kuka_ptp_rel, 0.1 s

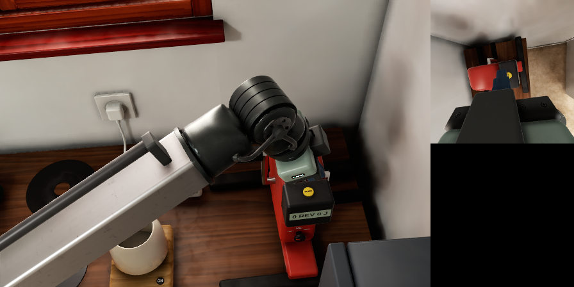R joints -24 108 269 269 0 -82 23, 1042 431 323, 40 17 -90, 4 -98 -17, 0. Camera 912 -14 972, -3 62 -78, 100 -4 -7

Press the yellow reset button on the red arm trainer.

; hold
